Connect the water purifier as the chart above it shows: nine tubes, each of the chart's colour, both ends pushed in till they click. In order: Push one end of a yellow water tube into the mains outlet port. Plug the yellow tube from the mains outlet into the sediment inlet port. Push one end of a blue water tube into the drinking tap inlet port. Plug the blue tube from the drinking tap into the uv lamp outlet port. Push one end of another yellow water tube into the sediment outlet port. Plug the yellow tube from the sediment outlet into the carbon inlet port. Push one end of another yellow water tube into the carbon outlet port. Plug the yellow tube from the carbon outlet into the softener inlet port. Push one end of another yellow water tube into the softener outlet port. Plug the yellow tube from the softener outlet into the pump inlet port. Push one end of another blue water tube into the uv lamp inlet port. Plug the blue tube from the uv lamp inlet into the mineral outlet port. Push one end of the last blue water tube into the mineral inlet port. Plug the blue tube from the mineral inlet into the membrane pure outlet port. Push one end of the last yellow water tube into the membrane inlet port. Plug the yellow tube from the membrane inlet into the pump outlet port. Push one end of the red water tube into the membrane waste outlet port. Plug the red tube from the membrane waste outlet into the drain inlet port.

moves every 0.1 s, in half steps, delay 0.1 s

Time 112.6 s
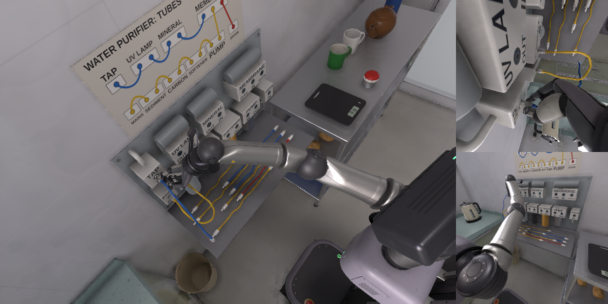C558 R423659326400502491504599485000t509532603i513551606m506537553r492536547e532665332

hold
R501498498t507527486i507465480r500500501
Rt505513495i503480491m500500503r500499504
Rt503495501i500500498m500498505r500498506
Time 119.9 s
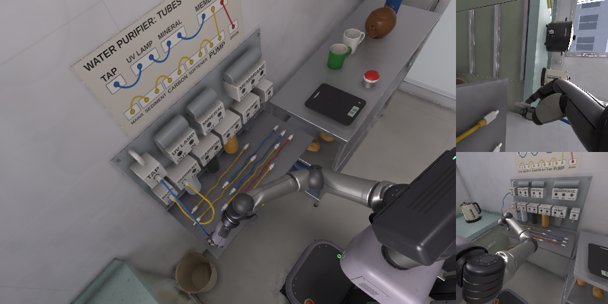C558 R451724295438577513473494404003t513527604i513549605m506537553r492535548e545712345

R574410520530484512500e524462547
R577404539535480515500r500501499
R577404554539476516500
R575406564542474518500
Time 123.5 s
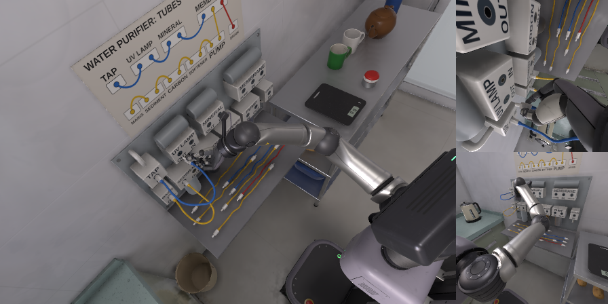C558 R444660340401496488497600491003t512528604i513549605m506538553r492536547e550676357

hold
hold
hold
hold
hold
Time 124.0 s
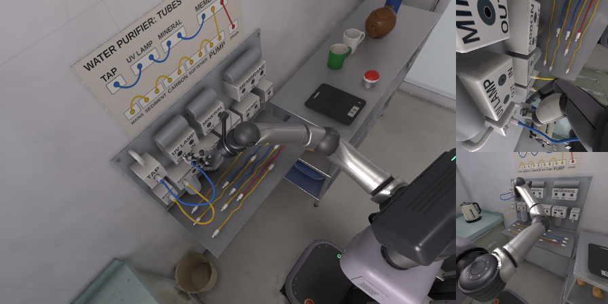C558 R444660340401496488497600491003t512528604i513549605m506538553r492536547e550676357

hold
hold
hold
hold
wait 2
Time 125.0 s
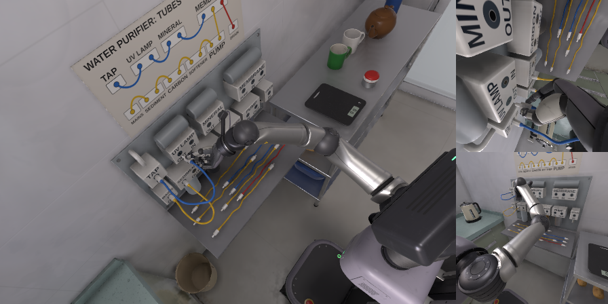C558 R443660342401496488497600491003t512528604i513549605m506538553r492536547e549676356

R485498511502502501500
R490496504503506503500
R492496499503508503500
R494494498503508503500
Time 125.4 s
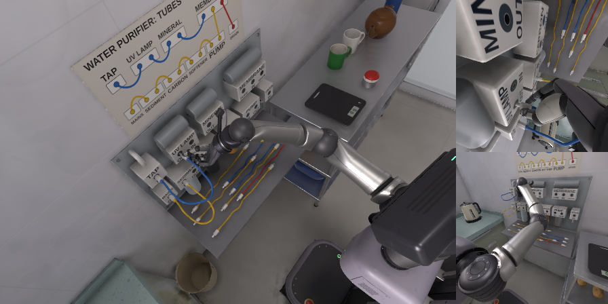C558 R441660344401495490496600493003t512528604i513549605m506538553r492536547e548676356

R494496498501506503500
hold
hold
hold
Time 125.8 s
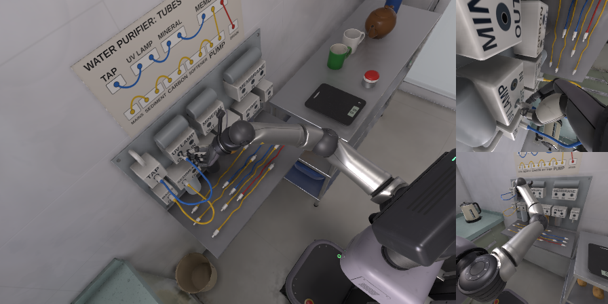C558 R440660344400494493494600493003t512528604i513549605m506538553r492536547e548675355

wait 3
R496496500t502515495i503484494
R495494502t502517494i503482492
R491494505i504481492
R491494507t503517493i501480491
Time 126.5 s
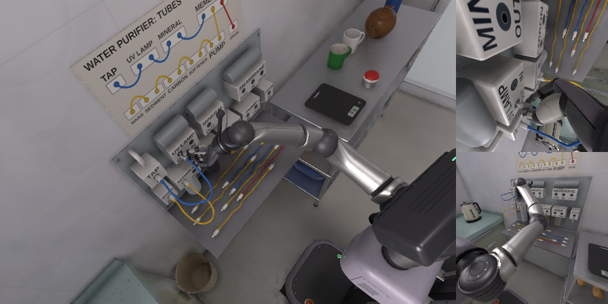C558 R440660344400494492495600493001t511529603i519549606m506538553r492536547e548675355

Rt503517494
hold
hold
hold
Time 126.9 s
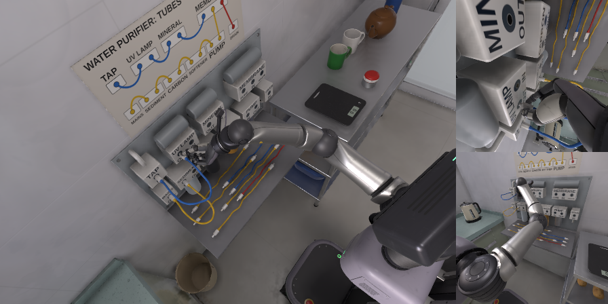C558 R440660345400494493495600493002t510529604i513549605m506538553r492536547e547675355

hold
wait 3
R498498499t504514495i503484494
R502498496t501505498i501494498
Rt500499500i500501500
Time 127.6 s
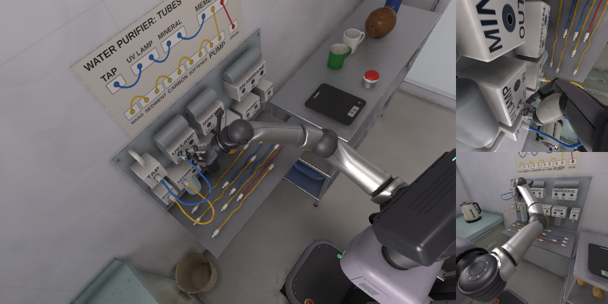C558 R440660345400494493494600493002t510529604i513550605m506538553r492536547e548675355

Rt500498500i500502500
Rt500497500i499503500
Rt500496500i499503500
Rt501495501i499505500m500500502r500499503
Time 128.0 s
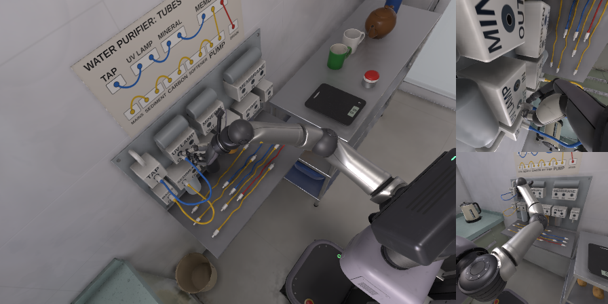C558 R440660345400494493494600493007t510526604i513553605m506538553r492536547e548675355

Rt502496501i500505500m500499506r500499504
Ri500503500m500499504r500500506
Rm500499506r500499505
Rt501499500r500499504
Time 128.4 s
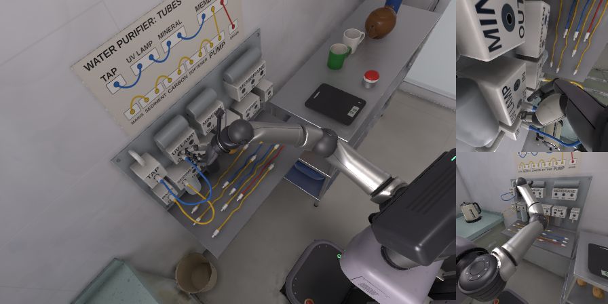C558 R440660344400494493494600493013t512522605i513558606m506537557r492535552e548675355

Rm499500504r500499503
hold
Rm500500502
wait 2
R504498491494496493500
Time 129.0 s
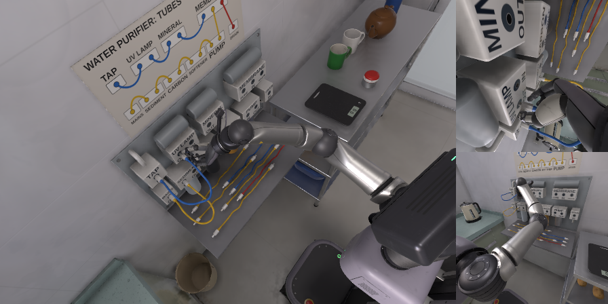C558 R440660344400494493494600493013t512521605i513558606m506536562r492534555e548675355

R505498487490494487500
R506496485490494487500
R504498491
hold
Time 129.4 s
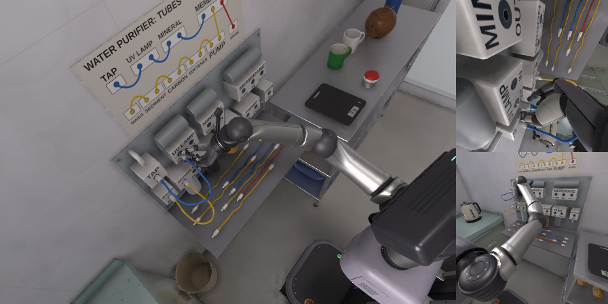C558 R440660343401499490500599488013t512521605i513558606m506536562r492534555e547674354

R502498496498500499500
hold
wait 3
Rt500504500i500496500
Rt500505500i500494500
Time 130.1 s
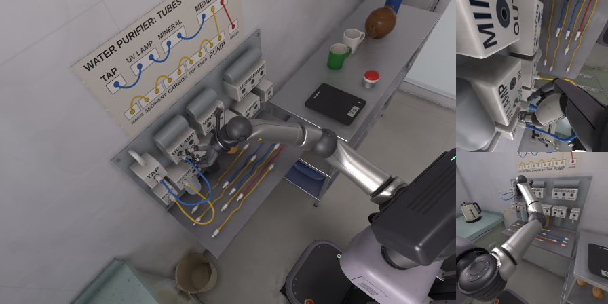C558 R441660343401500490501599487013t512521605i513558606m506536562r492534555e547673354

Rt500505500i500494500
Rt500505500i500494500
Rt500505500i501494500
Rt500505500i500499500
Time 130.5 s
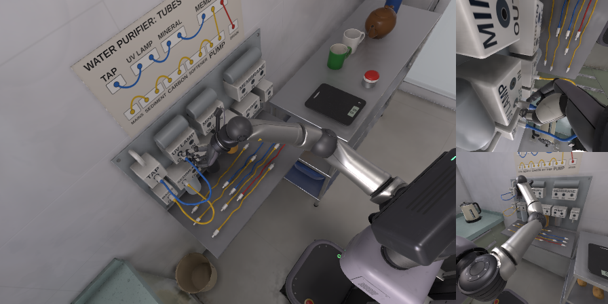C558 R441660343401500490501599487005t512527605i513552606m506536562r492534555e547674354

Rt500504499i501494498
Rt501510497i502487496m500500498r500500499
Rt502515495i503482494m500500497r500500497
Rt502516494i503481493
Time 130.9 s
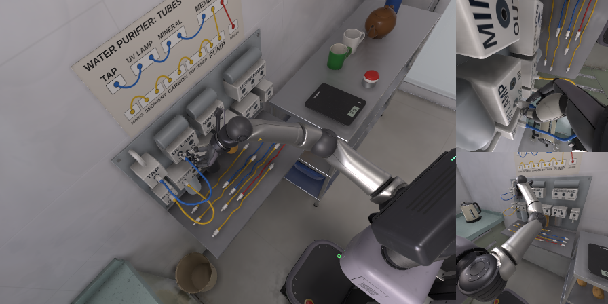C558 R441660343401500490501599487002t512529605i513551606m506536562r492534555e547674354

Rm500500497
Rm500500497r500500498
Rr500500498
Rm500500497r500500498
hold
Rm500500497r500500498
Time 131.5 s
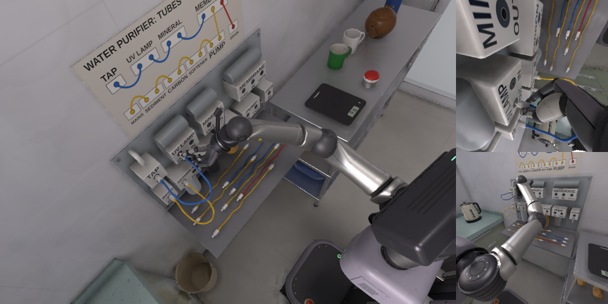C558 R441660343401500490501599487002t512529605i513550606m506537555r492534550e547673354

hold
R501498498
R500496500m500501498r500501498
hold
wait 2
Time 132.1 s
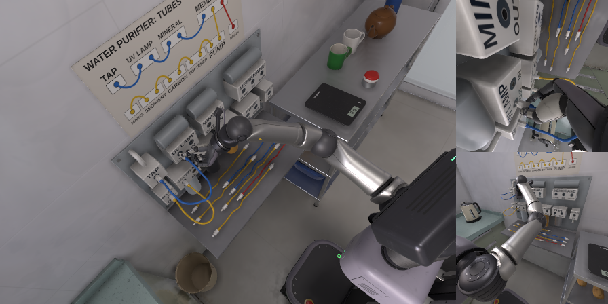C558 R441659343401500490501599487002t512529604i513550606m506537553r492535548e547673354

R497496503r500501499
R493496506t503524490i505474488m500500501r500501500
R489496511t505534482i508465479
R488496514t505534481i508464478
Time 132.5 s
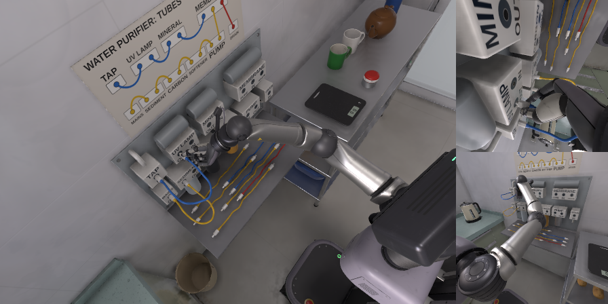C558 R440659343401500490501599487002t512530604i513550606m506538553r492536547e546673353

R487496516
R488496519m500500499r500500499
R487498521
R487498521
